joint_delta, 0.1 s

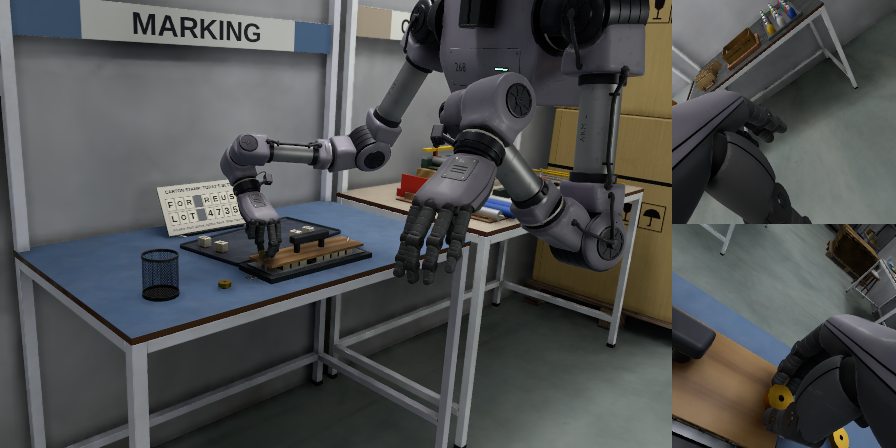R joints 6 30 89 66 -103 -99, 370 -364 59, 0 0 -100, -25 97 0, 21, tips 15 29 124, 22 64 125, 5 65 125, -12 42 56, -28 40 51. L joints -4 7 139 -9 -101 23, 380 331 260, 1 0 -100, -91 -42 -1, 96, tips 15 12 123, 26 -105 124, 5 -106 125, -16 -106 122, -40 -102 103. Torso joints 509. Base. Camera 812 952 501, -41 -87 -26, -91 41 5

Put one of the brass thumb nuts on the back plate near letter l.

R501498497496501497485t501513496i500494498m500492497r500500500l500500500 Lt500500500m500500500 B500500500
